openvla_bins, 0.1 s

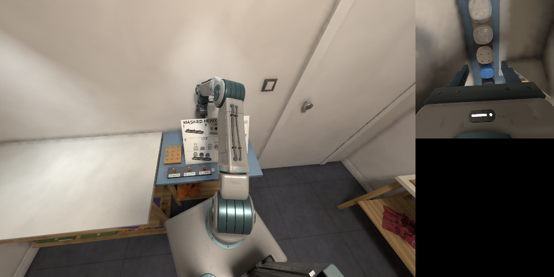R -30 -135 978, 0 66 75, 10 75 -66, 75. Camera 816, 0 -66 -75

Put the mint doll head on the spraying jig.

127 136 137 128 128 127 174
